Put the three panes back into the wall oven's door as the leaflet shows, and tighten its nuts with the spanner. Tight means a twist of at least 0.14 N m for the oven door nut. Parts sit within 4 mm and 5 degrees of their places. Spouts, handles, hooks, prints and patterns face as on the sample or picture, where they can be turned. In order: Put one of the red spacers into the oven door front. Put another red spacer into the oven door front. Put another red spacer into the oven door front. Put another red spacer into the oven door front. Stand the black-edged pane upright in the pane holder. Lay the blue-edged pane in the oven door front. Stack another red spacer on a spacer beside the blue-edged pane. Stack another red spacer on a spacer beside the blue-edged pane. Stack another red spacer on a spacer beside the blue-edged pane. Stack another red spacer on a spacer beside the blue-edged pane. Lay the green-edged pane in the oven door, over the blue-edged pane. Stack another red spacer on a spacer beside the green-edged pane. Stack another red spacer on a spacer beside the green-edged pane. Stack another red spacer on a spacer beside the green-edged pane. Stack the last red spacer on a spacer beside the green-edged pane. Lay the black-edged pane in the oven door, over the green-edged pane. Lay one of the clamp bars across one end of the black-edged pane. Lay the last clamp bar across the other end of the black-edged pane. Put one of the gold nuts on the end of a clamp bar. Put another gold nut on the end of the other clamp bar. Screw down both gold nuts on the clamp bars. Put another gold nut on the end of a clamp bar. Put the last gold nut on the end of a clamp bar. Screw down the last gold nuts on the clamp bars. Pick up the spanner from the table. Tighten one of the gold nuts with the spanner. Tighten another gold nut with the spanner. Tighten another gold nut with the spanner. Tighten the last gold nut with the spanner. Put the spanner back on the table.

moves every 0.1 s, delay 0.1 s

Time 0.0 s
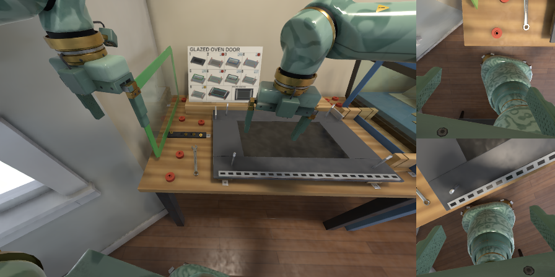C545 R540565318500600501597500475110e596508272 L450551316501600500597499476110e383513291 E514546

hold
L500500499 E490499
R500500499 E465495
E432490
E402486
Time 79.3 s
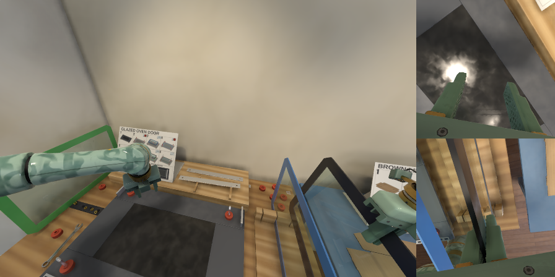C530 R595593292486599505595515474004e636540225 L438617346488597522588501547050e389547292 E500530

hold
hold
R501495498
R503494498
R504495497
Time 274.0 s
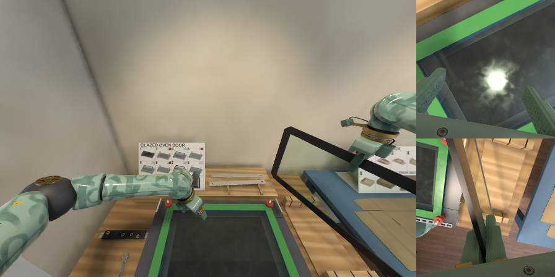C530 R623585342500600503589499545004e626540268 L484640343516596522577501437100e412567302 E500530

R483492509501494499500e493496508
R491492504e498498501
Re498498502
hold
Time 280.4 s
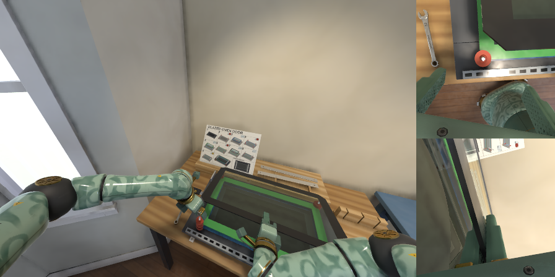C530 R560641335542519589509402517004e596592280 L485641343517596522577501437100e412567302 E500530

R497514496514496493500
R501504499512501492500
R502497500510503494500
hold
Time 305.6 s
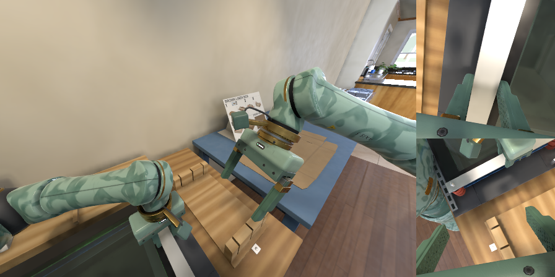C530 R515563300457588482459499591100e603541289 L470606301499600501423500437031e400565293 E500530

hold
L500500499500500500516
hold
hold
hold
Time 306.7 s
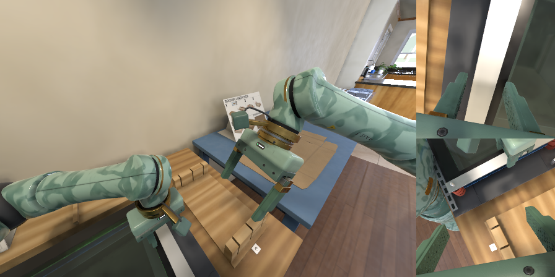C530 R515563300457588482459499591100e603541289 L470602301499600501423500436047e400562293 E500530

L477487515500488500500e482492490
L468494521500485500500
L464499523500483500500
L464499523500482500500
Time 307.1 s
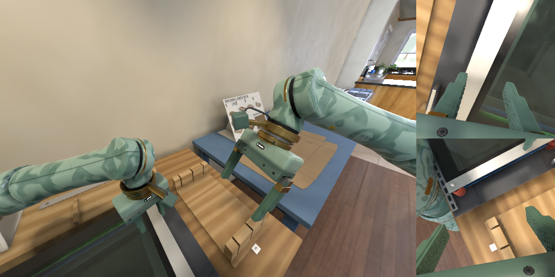C530 R515563300457588482459499591100e603541289 L459597309499600500437500422047e393558290 E500530

L465499523500483500500
L465499523500483500500
L465499523500482500500
L464498523500482501500
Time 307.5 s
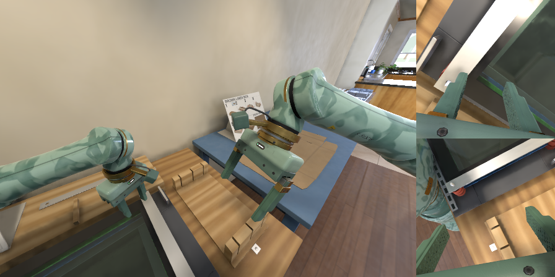C530 R515563300457588482459499591100e603541289 L443597319500600500460500408047e384556282 E500530

L465498523500482501500
L465499523501482500500
L465499523501483500500
L465498523500483500500
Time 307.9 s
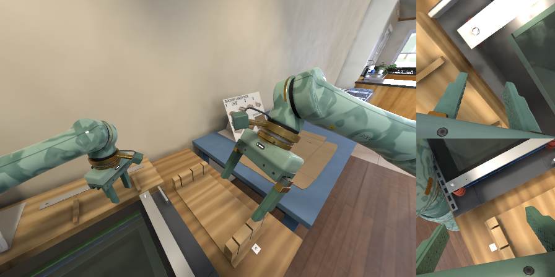C530 R515563300457588482459499591100e603541289 L427597330500600500487500401047e379555278 E500530

L465498524500482501500
L465498524501482501500
L465498523501483500500
L465498523501483500500
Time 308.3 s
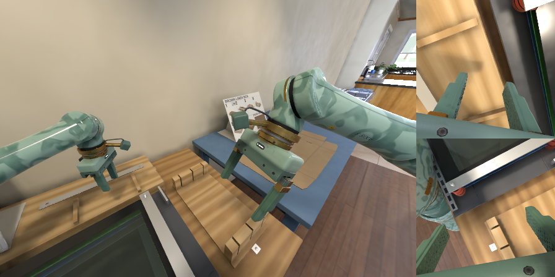C530 R515563300457588482459499591100e603541289 L411597340500600499514499401047e378554277 E500530

L465498524501482501500
L465498524501482501500
L465498523501483501500
L466498523501483500500
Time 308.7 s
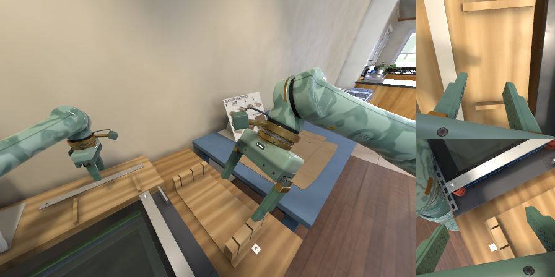C530 R515563300457588482459499591100e603541289 L395596350500600499541499409047e381553280 E500530

L469498522501484500500
L473499520501486501500
L482503514501491501500
L491507507500495501500
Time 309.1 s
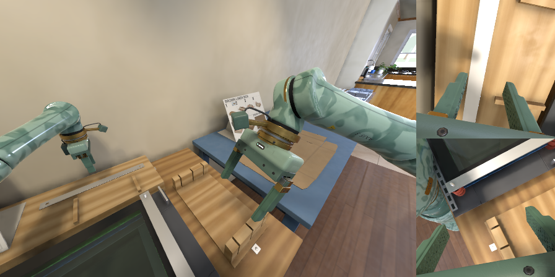C530 R515563300457588482459499591100e603541289 L382596359501600499560499420047e389550287 E500530

L496505503
hold
L500500500501500501500
hold
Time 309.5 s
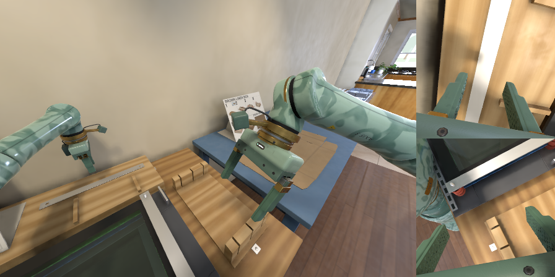C530 R515563300457588482459499591100e603541289 L380598360500600499563499422047e392550290 E500530

hold
L501507499
L501517499
L500528500
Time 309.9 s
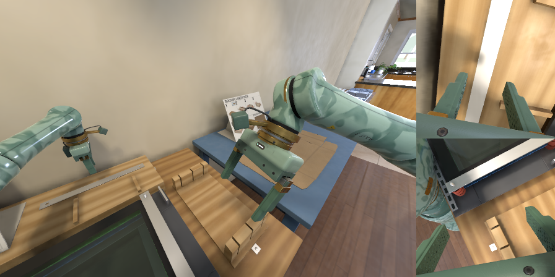C530 R515563300457588482459499591100e603541289 L380601360500600500563500422047e391551289 E500530

L500533500
L501530499
L501523499
L500518499
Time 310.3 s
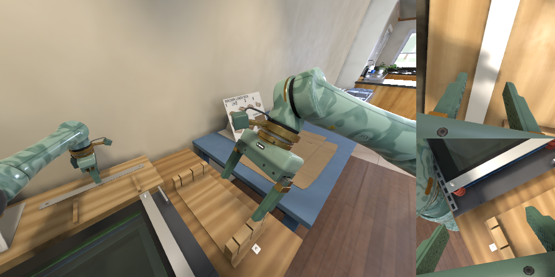C530 R515563300457588482459499591100e603541289 L380614360500600499563500422047e392558289 E500530

L500513500
L500507500
hold
L500499499
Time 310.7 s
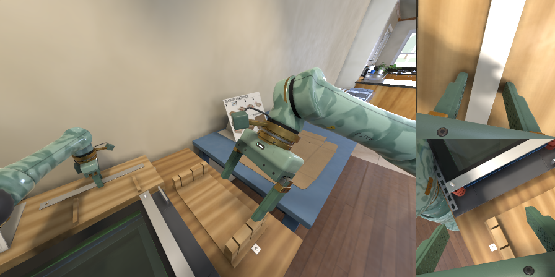C530 R515563300457588482459499591100e603541289 L380619360500600499563500422047e393560289 E500530

L500499499500500500460
L500499500500500500460
L500499500500500500465
hold
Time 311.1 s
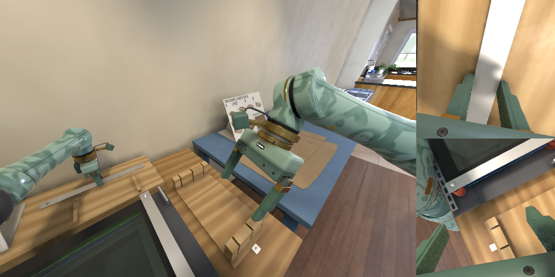C530 R515563300457588482459499591100e603541289 L380619360500600499563500422031e393560289 E500530

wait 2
R495500503500503500500 L500491499
R488500507500506500500 L500482499
R480499510500510500500 L500474500
R475499513500513500500 L501467499
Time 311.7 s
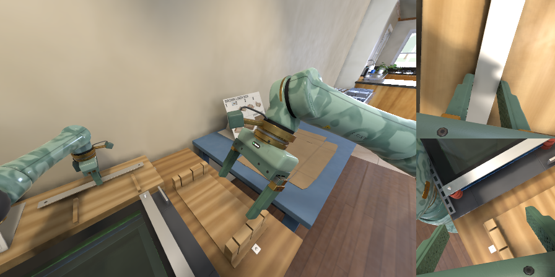C530 R512563302456588484463499593100e601540290 L380616360500600499563500422031e392559289 E500530

R473499515500515500500 L504459497500499500500
R474499515500514500500 L509458494500497500500
R480499511501511501500 L522468486500493500500
R487500507501507501500 L536481478500489500500
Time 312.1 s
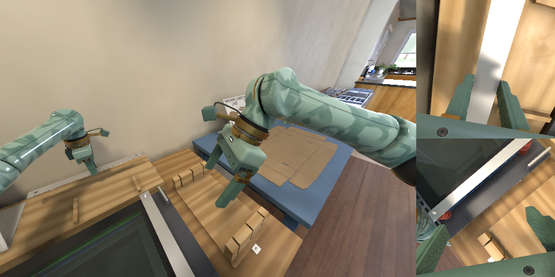C530 R501563309454588492483500599100e592538295 L382600359500600500565500424031e389553288 E500530

R494500503 L543490473500487499500
R499499500500501500500 L544494471499487499500
R500499499 L544495471499487499500
L545494471499486499500
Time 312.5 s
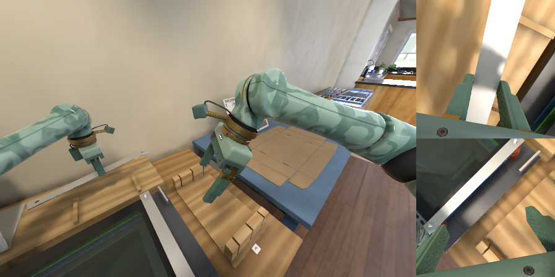C530 R497563311453588496490499599100e590537296 L399594349499600500578501437031e381552280 E500530

L545494471499486499500
L545494471500487499500
L545494472500487499500
L544494472499487499500
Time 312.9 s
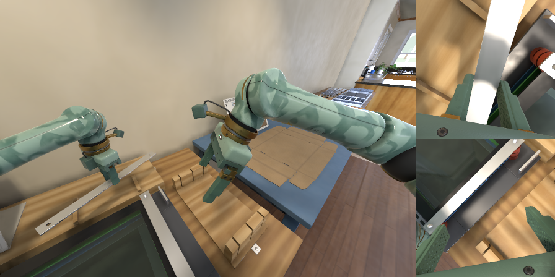C530 R497563311453588496490499599100e590537296 L419592337499600501590501456031e379549278 E500530

L545494472499487499500
L545494472500487499500
L545494471500486500500
L544494472499486500500
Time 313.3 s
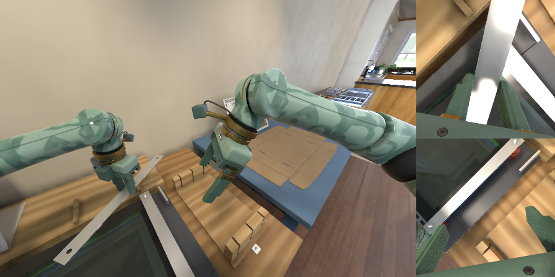C530 R497563311453588496490499599100e590537296 L438590325500600501597501475031e381544281 E500530

L541494474499488499500
L536495478500490499500
L527496482500492499500
L518496488499495500500
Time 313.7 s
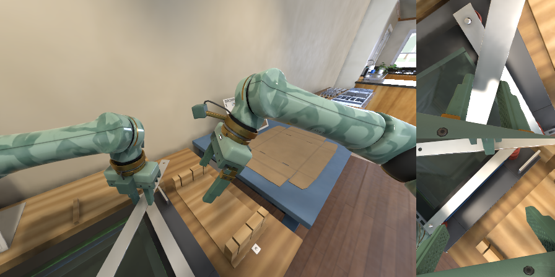C530 R497563311453588496490499599100e589537296 L455588314499600501600501495031e389539287 E500530

L509497494
L503498498500499499500
hold
hold
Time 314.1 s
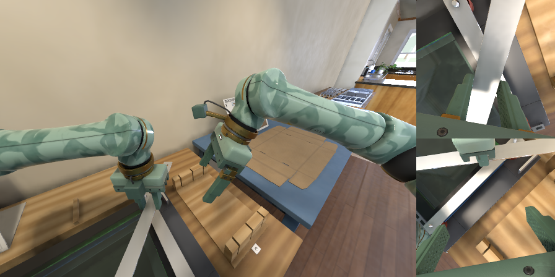C530 R497563311453588496490499599100e589537296 L460588311500600500600500500031e392537289 E500530

hold
B498503506
B493509518
B488516531
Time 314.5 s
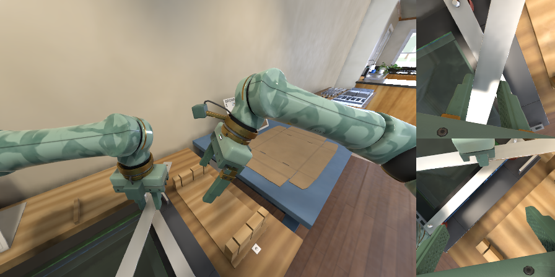C530 R497563311453588496490499599100e589537296 L460588311500600500600500500031e391537289 E500530

B484522542
B480527552
B477531559
B474534566
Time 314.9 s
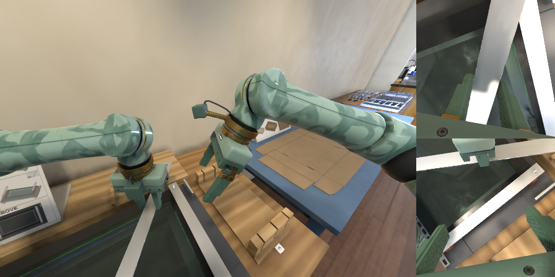C530 R497563311453588496490499599100e589537296 L460588311500600500600500500031e391537289 E500530

B472536571
B471537574
B470538575
B472536572
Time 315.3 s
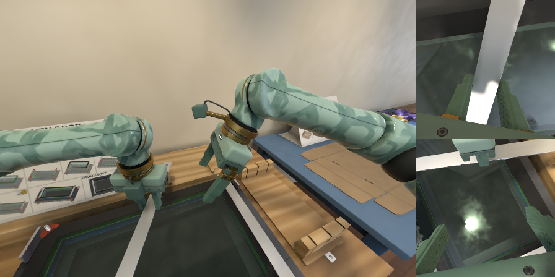C530 R497563311453588496490500599100e589537296 L460588311500600500600500500031e391537289 E500530

B473534569
B475532563
B478529555
B483523545
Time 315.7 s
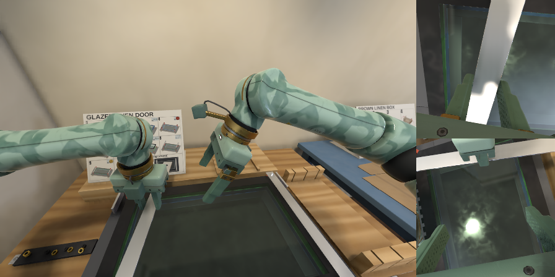C530 R497563311453588496490499599100e590537296 L460588311500600500600499500031e392537289 E500530

L502499500500500501500 B487517534
B492512523
B497506510
hold
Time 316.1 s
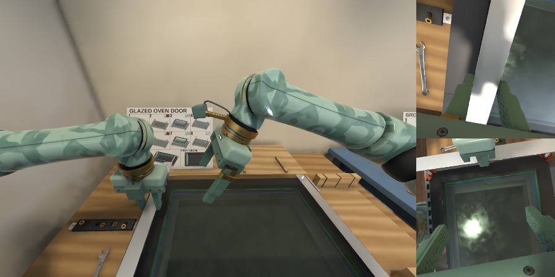C530 R497563311453588496490499599100e590537297 L460588312500600500600500500031e392537290 E500530

hold
hold
hold
hold
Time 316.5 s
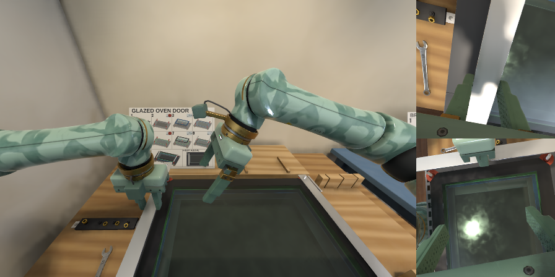C530 R497563311453588496490499599100e589537296 L460588311500600500600500500031e392537289 E500530

hold
hold
L499504499
L498510499
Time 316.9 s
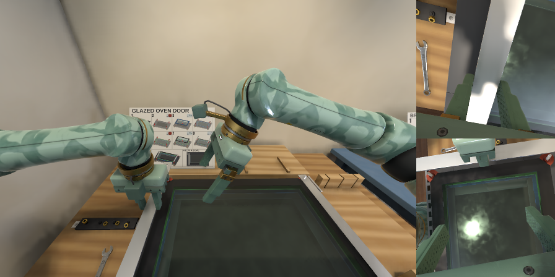C530 R497563311453588496490499599100e589537296 L460588311500600500600500500031e392537289 E500530

L497516499500499500500
L497518499
L498516499
L500511499
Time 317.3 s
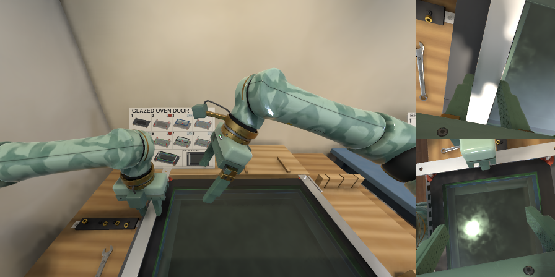C530 R497563311453588496490499599100e590537296 L459596311500600500600500501031e391541289 E500530

hold
hold
L500498500
hold
L500499499
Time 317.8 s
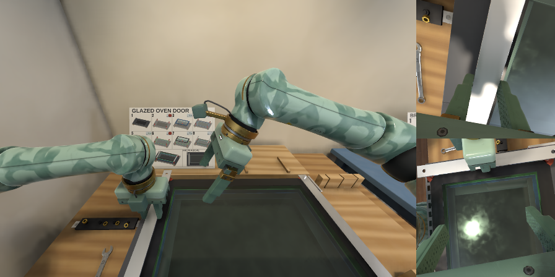C530 R497563311453588496490499599100e590537296 L459598312500600500600500501031e391543289 E500530

L500503499
L500507500
L500505500
hold
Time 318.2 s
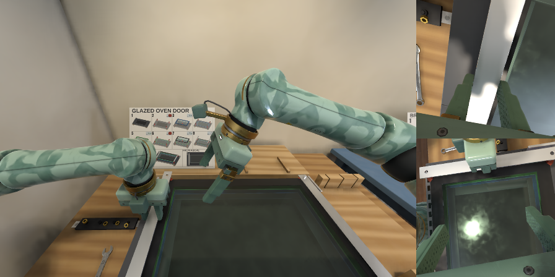C530 R497563311453588496490499599100e590537296 L459601312500600500600500501031e391545289 E500530

hold
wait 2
L499501499
L499504499
L500506499
